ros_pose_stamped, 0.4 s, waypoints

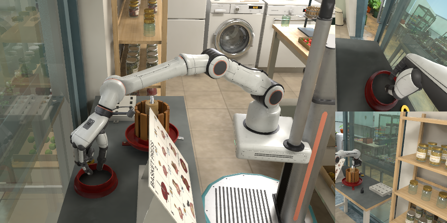R 727 505 71, -8 8 -99, 67 75 1, 7, tips 21 46 177, 22 86 178, 9 62 105, -14 57 94, -30 55 85. Base. Camera 388 1469 870, 7 -87 -49, -99 -10 2
pose: {position: {x: 0.7268, y: 0.5055, z: 0.0715}, orientation: {x: -0.355, y: -0.933, z: -0.025, w: 0.052}}
gripper: {position: 0.0066}
thumb: {thumb_x: 0.0211, thumb_y: 0.0464, thumb_z: 0.1766}
index: {index_x: 0.0220, index_y: 0.0863, index_z: 0.1780}
middle: {middle_x: 0.0091, middle_y: 0.0621, middle_z: 0.1054}
ring: {ring_x: -0.0143, ring_y: 0.0574, ring_z: 0.0939}
little: {little_x: -0.0300, little_y: 0.0552, little_z: 0.0845}
base: {forward: 0.0000, left: 0.0000, turn_left: 0.000}

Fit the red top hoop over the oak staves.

pose: {position: {x: 0.7272, y: 0.5058, z: 0.0715}, orientation: {x: -0.355, y: -0.933, z: -0.025, w: 0.052}}
gripper: {position: 0.0374}
thumb: {thumb_x: 0.0210, thumb_y: 0.0238, thumb_z: 0.1766}
index: {index_x: 0.0215, index_y: 0.1086, index_z: 0.1779}
middle: {middle_x: 0.0091, middle_y: 0.0624, middle_z: 0.1047}
ring: {ring_x: -0.0145, ring_y: 0.0575, ring_z: 0.0928}
little: {little_x: -0.0295, little_y: 0.0551, little_z: 0.0847}
base: {forward: 0.0002, left: 0.0004, turn_left: 0.000}
